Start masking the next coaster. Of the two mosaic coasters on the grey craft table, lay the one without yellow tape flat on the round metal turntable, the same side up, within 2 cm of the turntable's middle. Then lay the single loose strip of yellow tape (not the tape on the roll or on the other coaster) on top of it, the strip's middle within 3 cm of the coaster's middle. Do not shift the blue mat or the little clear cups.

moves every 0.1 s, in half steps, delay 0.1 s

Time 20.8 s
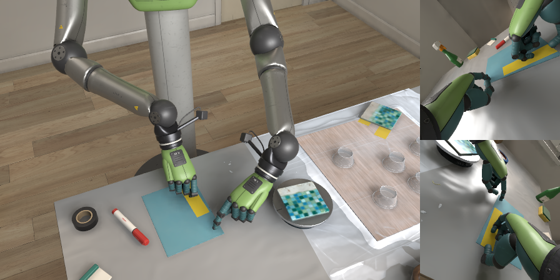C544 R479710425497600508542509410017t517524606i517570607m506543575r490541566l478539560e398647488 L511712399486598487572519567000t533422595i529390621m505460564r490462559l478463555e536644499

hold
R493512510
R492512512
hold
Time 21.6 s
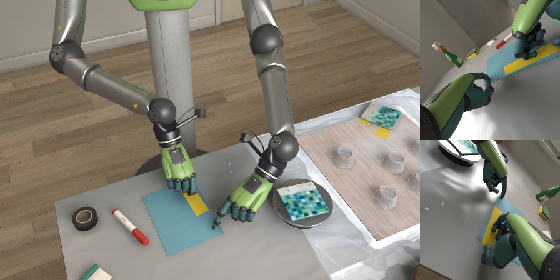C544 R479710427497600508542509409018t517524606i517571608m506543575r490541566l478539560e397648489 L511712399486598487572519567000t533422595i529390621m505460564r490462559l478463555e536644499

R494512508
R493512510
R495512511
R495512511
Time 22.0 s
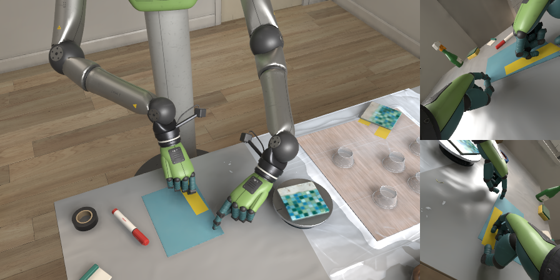C544 R478710427497600508542509410017t517524606i517570608m506543575r490541566l478539560e396648489 L511712399486598487572519567000t533422595i529390621m505460564r490462559l478463555e536644499

R493512510
R493512510
Ri500496501
R496512509
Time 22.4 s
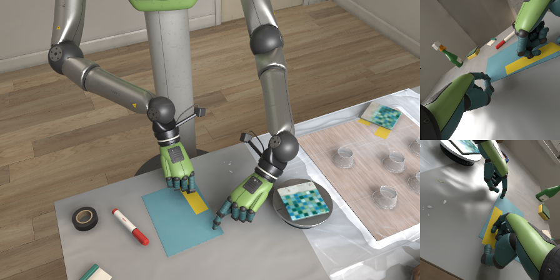C544 R478710428497600508542509409017t517524606i517569607m506543575r490541566l478539560e395648490 L511712399486598487572519567000t533422595i529390621m505460564r490462559l478463555e536644499

R495512511
R495512511
R493512510 Li498503502
R493512510
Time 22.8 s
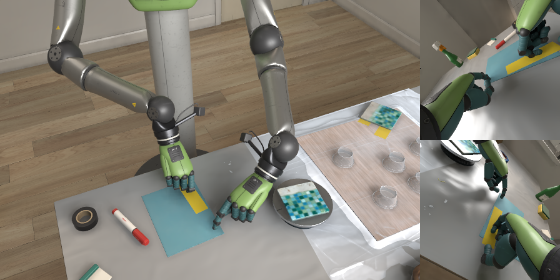C544 R478710428497600508542509409017t517524606i517569608m506543575r490541566l478539560e395648490 L511712399486598487572519567000t533422595i529390621m505460564r490462559l478463555e536644498

R495512511
R495512511 Li498503501
R495512511
R493514510i500497499
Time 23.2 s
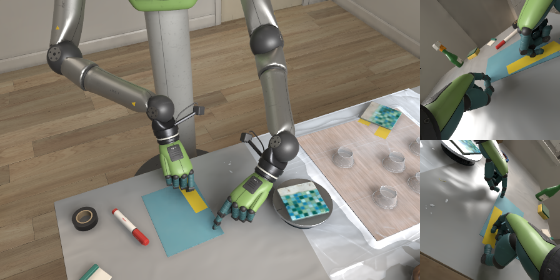C544 R477710429497600508542509409017t517524606i517569608m506543575r490541566l478539560e394649490 L511712399486598487572519567000t533422595i529390622m505460564r490462559l478463555e536644499

R493514510 Li498502501
R495512511
hold
Li498502500
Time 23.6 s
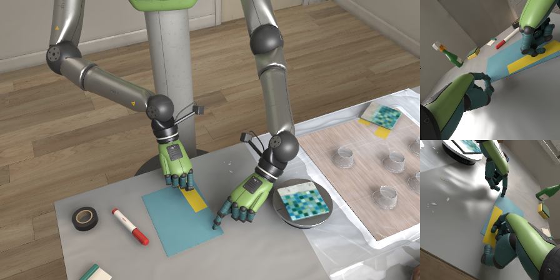C544 R477710430497600508542509409017t517524606i517570607m506543575r490541566l478539560e394649491 L511712399486598487572519567000t533422595i529390622m505460564r490462559l478463555e536644499

Li498501500
Li498502500
R496510504500498500500i500497501 Li498503501
R498502499491494496500
R502494492482490491500
R504494487477490488500 Li498504502
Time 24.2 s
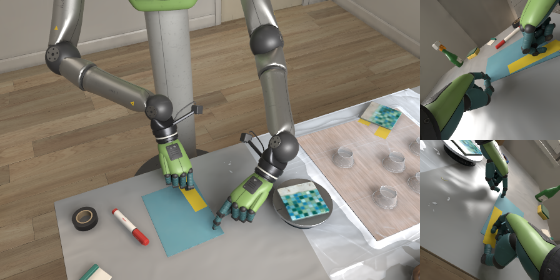C544 R477710430498600505544505410016t517524606i517568608m506543575r490541566l478539560e392650491 L511712399486598488572519567000t533422595i529389621m505460564r490462559l478463555e536644499

R505502485477490488500i500502500
R503508490486492493500
R501512498
R500508500498500499500i500501499
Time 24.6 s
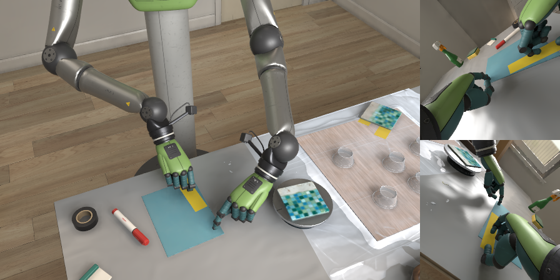C544 R478710427506599490550489414017t517524606i517568608m506543575r490541566l478539560e389652494 L511712399486598487572519567000t533422595i529390621m505460564r490462559l478463555e536644499

R502504496502500501500
R506494483511500505500t500500501e518478473
R515484470519502512500e540462455
R520488463524502514500
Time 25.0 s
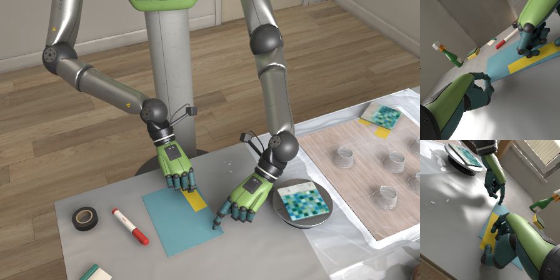C544 R479710425504600493550492414017t517524606i517569607m506543575r490541566l478539560e390650492 L511712399486598487572519567000t533422595i529390621m505460564r490462559l478463555e536644498

R519502467525500512500
R510510480514500507500
R503512495
hold
